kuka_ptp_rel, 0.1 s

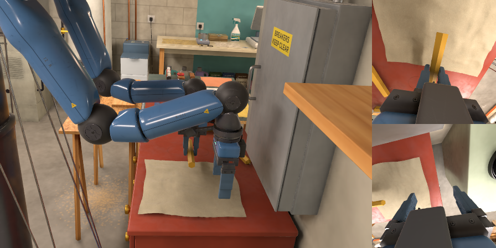R joints 6 25 88 0 -113 -6, 571 -267 1064, 0 0 -100, 0 -100 0, 94. L joints -21 18 83 0 -101 -69, 517 51 978, 0 1 -100, -100 0 0, 24. Torso joints 845. Base. Camera 417 -979 1530, 7 91 -40, 100 -5 6

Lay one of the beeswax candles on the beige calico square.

L: PTP_REL {A1 -2.52, A2 0.91, A3 -1.29, A4 0.00, A5 0.37, A6 2.53}
L: GRIP(19.4)
